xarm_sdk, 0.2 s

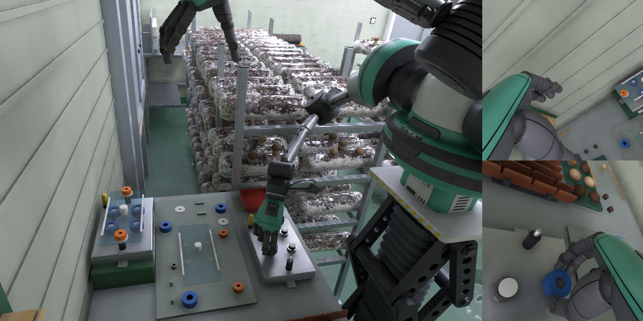R 325 -124 57, -1 1 -100, 52 86 0, 31, tips 14 23 124, 23 69 125, 6 69 125, -10 41 58, -21 40 53. L 534 -51 604, 0 0 -100, -100 0 0, 96, tips 15 12 123, 21 -106 124, 4 -106 125, -13 -107 122, -28 -104 102. Base. Camera 603 526 720, -22 -85 -48, -97 22 6
right.set_servo_cartesian([325.3, -124.1, 56.8, 179.8, -0.5, 149.0])
right.set_gripper_position(272)
right.move_thumb(13.9, 23.0, 124.0)
right.move_index(23.4, 68.9, 125.4)
right.move_middle(5.9, 68.6, 125.0)
right.move_ring(-9.8, 40.7, 58.1)
right.move_little(-21.3, 39.8, 53.0)
left.set_servo_cartesian([533.8, -50.8, 603.9, 179.9, 0.1, -90.0])
left.set_gripper_position(850)
left.move_thumb(15.0, 12.0, 123.1)
left.move_index(21.1, -105.7, 124.2)
left.move_middle(4.0, -106.2, 125.3)
left.move_ring(-12.6, -106.9, 121.5)
left.move_little(-28.1, -104.4, 102.2)
base.move(0.0, 0.0, 0.0)

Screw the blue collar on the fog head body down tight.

right.set_servo_cartesian([325.6, -123.2, 57.5, 179.9, -0.5, 122.5])
right.set_gripper_position(143)
right.move_thumb(17.9, 38.0, 121.0)
right.move_index(22.6, 62.2, 123.3)
right.move_middle(5.7, 62.2, 123.0)
right.move_ring(-9.8, 41.7, 56.1)
right.move_little(-21.3, 40.8, 51.0)
left.set_servo_cartesian([533.0, -50.2, 604.8, 179.9, 0.1, -90.0])
base.move(0.1, -0.1, 0.0)
